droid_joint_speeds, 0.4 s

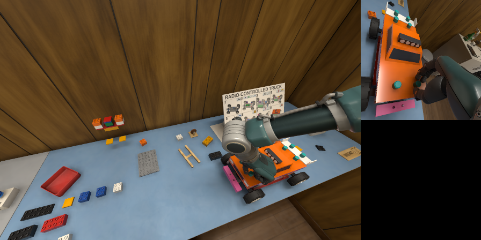R joints 132 27 -143 130 99 -85 173, 381 -202 955, 0 -4 -100, -3 -100 4, 18, tips 15 30 124, 24 63 125, 7 64 125, -10 40 63, -22 39 58. Torso joints 671. Base. Camera 135 15 1398, 72 16 -67, 21 -98 0

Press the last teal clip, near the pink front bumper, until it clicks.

[0.01, 0.54, 0.19, 0.14, -0.24, -0.22, -0.10, 0.81, 0.000, 0.000, 0.000, 0.000, 0.000, 0.000, 0.000, 0.000, 0.000, 0.000, 0.000, 0.006, 0.000, -0.001, 0.003, -0.001, 0.000, 0.000, 0.000]
